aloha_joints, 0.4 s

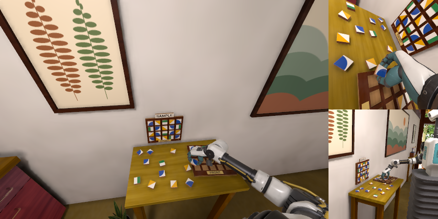R joints -14 58 106 68 -49 -22, 389 -415 59, 1 0 -100, 87 50 0, 33, tips 15 23 124, 24 71 125, 6 71 125, -10 42 56, -22 42 51. Torso joints 454. Base. Camera 71 -45 730, 78 -37 -51, -43 -90 0
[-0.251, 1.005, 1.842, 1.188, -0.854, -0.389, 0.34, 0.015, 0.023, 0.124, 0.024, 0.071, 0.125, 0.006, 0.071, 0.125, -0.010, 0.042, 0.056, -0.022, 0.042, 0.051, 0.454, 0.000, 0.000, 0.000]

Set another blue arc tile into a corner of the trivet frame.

[-0.162, 1.020, 1.711, 1.489, -1.025, -0.884, 0.19, 0.015, 0.036, 0.122, 0.023, 0.064, 0.124, 0.006, 0.065, 0.123, -0.010, 0.043, 0.055, -0.021, 0.042, 0.051, 0.454, 0.000, 0.000, 0.000]
